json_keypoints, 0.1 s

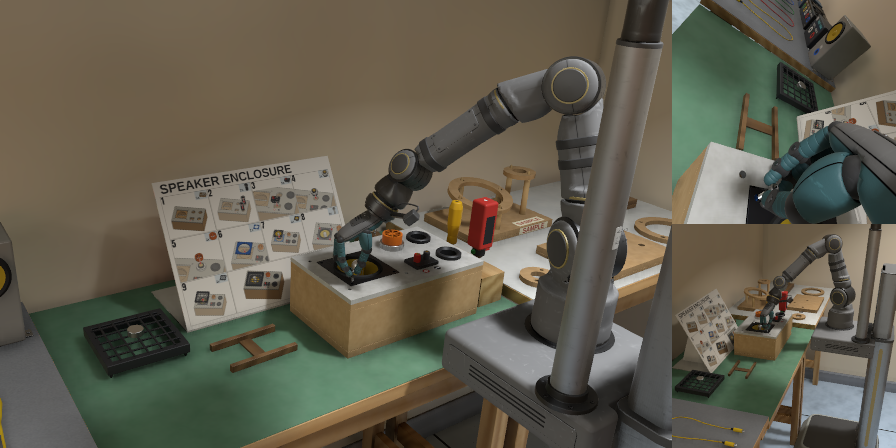R 381 235 155, -5 -3 -100, 50 87 -5, 2, tips 13 31 104, 20 47 105, 5 45 105. Base. Camera -555 937 729, 76 -53 -38, -56 -83 5
{"arm": {"points": [387.1, 238.1, 274.8, 375.6, 225.6, 155.5, 386.3, 244.5, 154.4], "thumb": [13.2, 31.5, 103.9], "index": [20.1, 47.0, 105.4], "middle": [5.3, 44.8, 105.4]}, "base": [0.0, 0.0, 0.000]}

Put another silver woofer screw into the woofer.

{"arm": {"points": [387.0, 238.3, 269.3, 375.7, 226.1, 150.1, 385.6, 243.5, 149.0], "thumb": [13.6, 34.2, 103.0], "index": [20.2, 44.8, 105.1], "middle": [5.2, 43.9, 105.0]}, "base": [0.0, 0.1, 0.000]}
